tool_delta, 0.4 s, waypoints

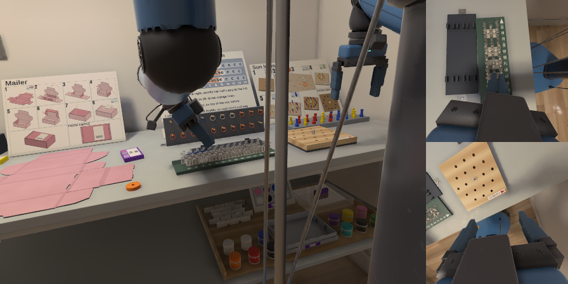R 374 87 649, 0 99 14, 100 0 -2, 94. L -28 184 630, 54 84 9, 6 7 -100, 5. Base. Camera 250, -2 28 96, 100 8 0

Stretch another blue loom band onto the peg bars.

R500500500 L491498500510517473503 B500500500
